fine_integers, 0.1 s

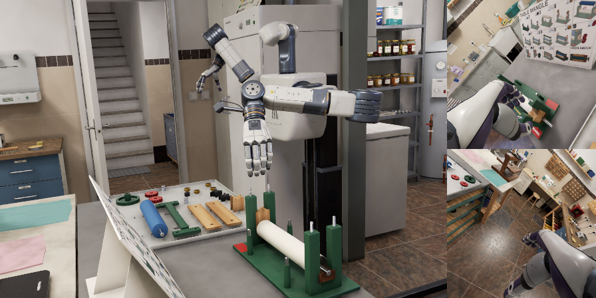R 193 -596 379, 0 0 -100, 100 0 0, 96, tips 15 -12 123, 21 106 124, 4 106 125, -13 107 122, -28 104 102. L 469 515 218, 0 1 -100, -40 -92 -1, 42, tips 15 -19 124, 21 -76 125, 4 -75 125, -13 -76 122, -27 -78 109. Base. Camera 914 1488 501, -34 -92 -20, -93 36 -6
19313,-59567,37949,22208,22210,-4,9600,1493,-1204,12306,2112,10565,12424,394,10632,12532,-1255,10668,12163,-2811,10437,10222,46913,51459,21799,-30662,6329,-1,4170,1514,-1854,12433,2105,-7554,12540,374,-7495,12503,-1278,-7565,12171,-2720,-7759,10908,0,0,0

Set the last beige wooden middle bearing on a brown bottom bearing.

19332,-59574,37940,22209,22213,-8,9600,1492,-1200,12307,2112,10562,12425,393,10631,12533,-1256,10666,12164,-2811,10436,10223,46630,49755,21705,-30006,9141,-132,4178,1524,-1894,12432,2103,-7541,12540,380,-7470,12496,-1276,-7578,12171,-2730,-7733,10907,-8,-1,1
